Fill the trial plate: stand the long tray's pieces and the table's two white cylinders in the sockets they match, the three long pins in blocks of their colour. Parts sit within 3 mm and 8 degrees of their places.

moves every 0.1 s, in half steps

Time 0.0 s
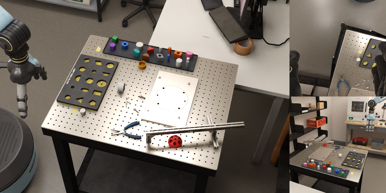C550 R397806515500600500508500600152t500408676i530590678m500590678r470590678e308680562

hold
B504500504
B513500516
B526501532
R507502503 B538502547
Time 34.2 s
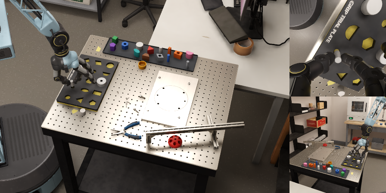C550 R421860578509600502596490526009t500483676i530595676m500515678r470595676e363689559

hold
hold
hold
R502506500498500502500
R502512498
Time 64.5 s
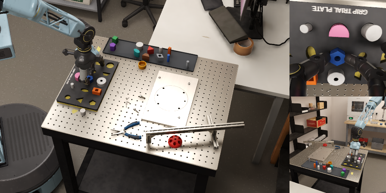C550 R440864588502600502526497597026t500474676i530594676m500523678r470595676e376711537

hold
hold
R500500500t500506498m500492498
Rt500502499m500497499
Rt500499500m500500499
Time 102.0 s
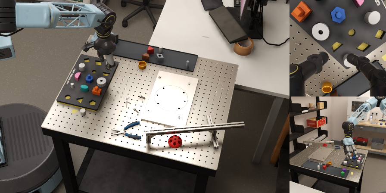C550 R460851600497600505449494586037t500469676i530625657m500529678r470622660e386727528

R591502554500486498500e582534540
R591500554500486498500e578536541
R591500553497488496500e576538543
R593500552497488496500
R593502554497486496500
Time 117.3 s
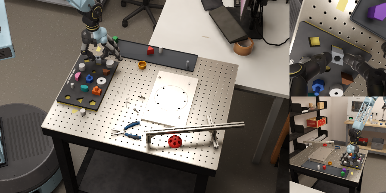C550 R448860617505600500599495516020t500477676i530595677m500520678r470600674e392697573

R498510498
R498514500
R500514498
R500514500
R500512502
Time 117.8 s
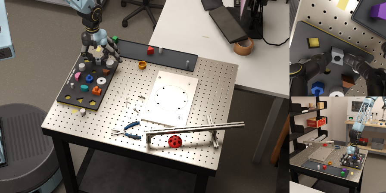C550 R447863617505600500599495516020t500477676i530595677m500520678r470600674e394698575

R500508500
hold
hold
hold
Rt500505498m500492497r500499500
Rt500502499m500497499
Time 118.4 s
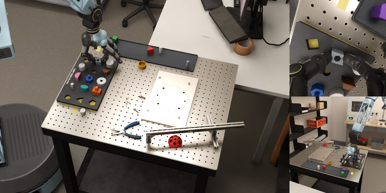C550 R447864617505600500599495516020t500477675i530595677m500520678r470600675e395698575

Rt500499500m500501500r500501500
Rr500501500
Rt500499500
Rt500498500m500501500
Rt500496500m500502499
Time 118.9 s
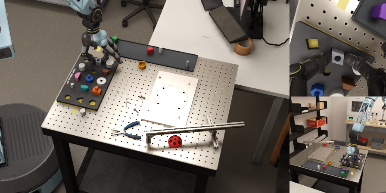C550 R447864617505600499599495516023t500476675i530595677m500522678r470600675e395698575

Rt500495500m500503499
Rm500502500
Rt500496501
R500498500
R500490500
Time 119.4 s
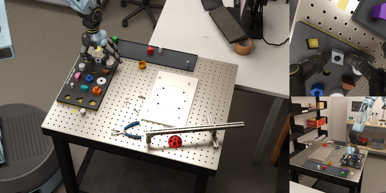C550 R447864617505600499599495516031t500471676i530595677m500525678r470600675e395698575

R500480500m500499500e484494491
R498466500t500501500i500514492m500501500r500512493
R502456502500498500500i500530480m500500501r500525482
R526456509500490500500t500502500i500526482m500498500r500521484
R555464517500482502500t500505499i500511492m500493498r500510492
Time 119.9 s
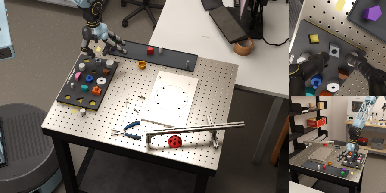C550 R450854618506600499598494520029t500472676i530621660m500524678r470620661e389695574

R583482524500474502500t500501500i500505495m500499500r500505495e537538472
R598494529500470502500m500502500e557554472
R603500532500468500500m500504501r500505496e565560478
R605500531500470500500i500502499e564560484
R602500530500470498500e562560491
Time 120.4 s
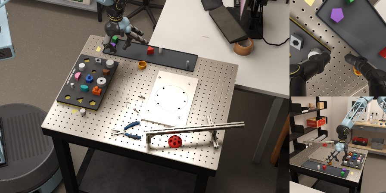C550 R475853625504600501590496544029t500473676i530626656m500525678r470622659e402708568

R603500532502468498500
R603502532502468498500
R603502532500470500500
R602500530500470498500e560566512
R603500532500470498500e558570514
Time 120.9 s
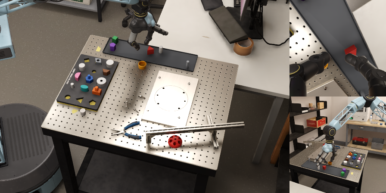C550 R501853633503600503574496567029t500473676i530625657m500525678r470623659e418725568

R602502530500470498500e557572521
R598506529500470498500e555568529
R579512524500474498500e544558525
R555516517500482498500
R526514509
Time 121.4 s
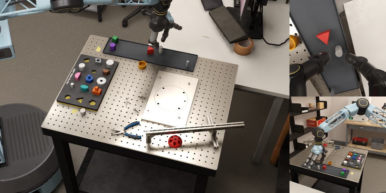C550 R521855639502600503558496581029t500473676i530625657m500525678r470623659e431741574

hold
R498500500502500498500
hold
R500500500
R500506500
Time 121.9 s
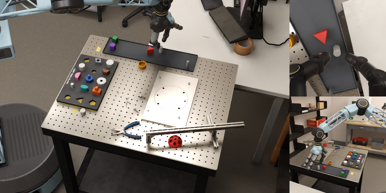C550 R521856639503600504558495581029t500473676i530625657m500525678r470623659e431742575

R502516500500498498500
R502528500
R500530500
R500526500t500503500m500497500r500502498
R500520500t500505500m500495500
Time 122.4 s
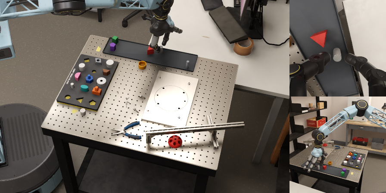C550 R521862639504600504557495582027t500474676i530625657m500524678r470623659e433745575

R500512500
Rt500505500m500495500r500502498
Rt500505500m500495500
R500500500m500495500
Rt500501500m500495500
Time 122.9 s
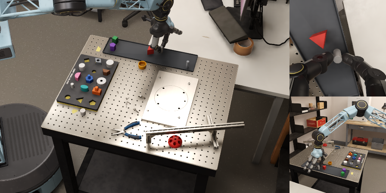C550 R521863639504600504557495582015t500480676i530625657m500518678r470622660e433745575

Rt500502499m500496498r500502498
Rt500505498i500497503m500493497r500499500
R500498500t500508497i500492507m500489495r500495504
R500488500i500491508r500493505
R500474500i500491507r500494504e494494493
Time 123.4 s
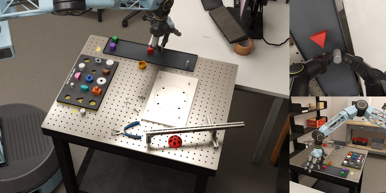C550 R521862639504600504557495582013t500480675i530617664m500516677r470611668e433745575

R498456500i500491506r500496503
R495442497500498500500i500492505
R478436490500490500500i500492505r500502499
R455442479500480502500i500492505
R425462463500472502500i500492505r500499500e449454443
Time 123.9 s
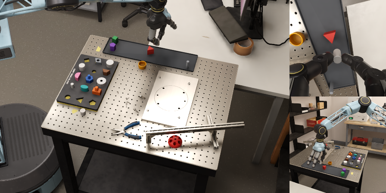C550 R515848636503600504549495587013t500480675i530604672m500516677r470608670e427737571

R405484455500468502500e441456431
R393498449500468502500i500496502r500498501e436458430
R393500449500468502500r500495503e433460434
R391500449500468502500r500494503e432464437
R391500449500468502500i500498501e432468439
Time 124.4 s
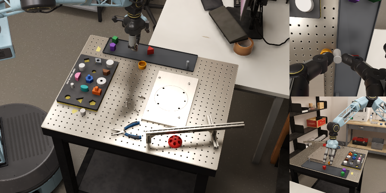C550 R489847624503600505523495597013t500480675i530599675m500516677r470602673e411726555

R391500449500466502500r500496502e430470441
R393502449498466502500r500495502e429472443
R394500451500468502500e425474446
R392500451500468502500e421476447
R391500449500468502500r500497501e418478450
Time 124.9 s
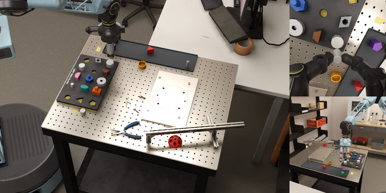C550 R462847611502600505494495600013t500480675i530598676m500516677r470596676e391717541

R394502451500468502500e418482452
R409510456500470502500e432490459
R425522465498476502500e454500467
R457538480498486502500
R484548493
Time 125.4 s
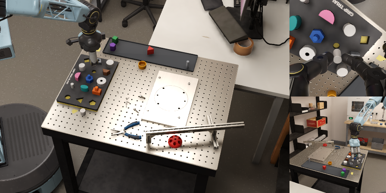C550 R443853602500600504475496597013t500480675i530598676m500516677r470594676e377715532

R500544500
R502532502
R500516500
hold
hold
hold
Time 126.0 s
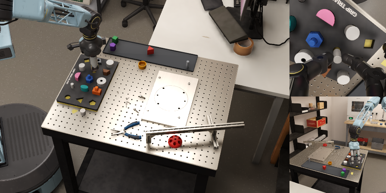C550 R444858603500600504475496597013t500480675i530598676m500516677r470594676e382718532

hold
R500504500
R498510500
R498514500
R500514500
R500514500
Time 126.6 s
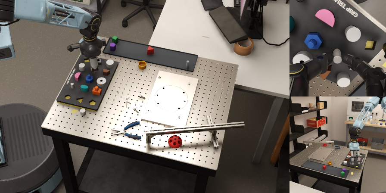C550 R444861602500600504475496597013t500480675i530598676m500516677r470594676e383719532

R500514500e505512493
hold
hold
R500500502
hold
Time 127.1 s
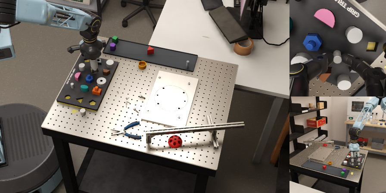C550 R443862602500600504475496597013t500480675i530598676m500516677r470594676e384721532

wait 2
Rt500506498m500492497
Rt500502499m500497499
Rt500499500m500501500
hold
Rt500499500m500501500
Rt500499500
Rt500497500m500503500
Rt500495500m500504500
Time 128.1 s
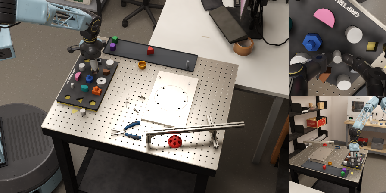C550 R444863603500600504475496597018t500478676i530598676m500519678r470594676e384721532

Rt500496500i500503498m500504500r500504498
Ri500515491m500503500r500515492
R500498500i500520487r500517491
R500488500r500520487
R500476500i500513490m500501500r500516489
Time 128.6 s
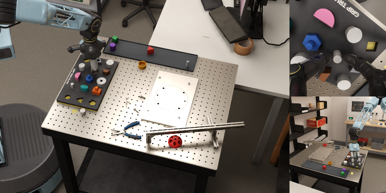C550 R444862603500600504475496597026t500474676i530615665m500523678r470612667e383721532

R500458500i500509493r500511492
R501448504500498500500t500498500m500502500r500507495
R512452528500488500500t500497500m500503500e495488507
R524468558500474500500i500501499e533510513
R538486584500466502500r500501499
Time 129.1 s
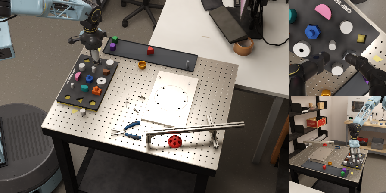C550 R446851608500600504467496594031t500472676i530624658m500526678r470623659e382717534

R541496598500462500500r500502498
R542500604500460500500
R544500603500458500500e590540549
R544500603500458500500r500503497e588544551
R542502604500460500500e583542556
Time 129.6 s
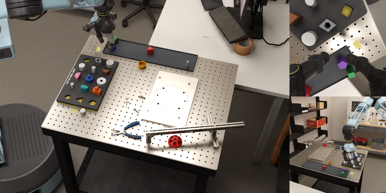C550 R457851633498600503436496577032t500471676i530624657m500527678r470622659e404726545

R542506604500460500500e581542563
R541510598500462498500e575544564
R532522573500468498500
R518530545500476498500
R506524519
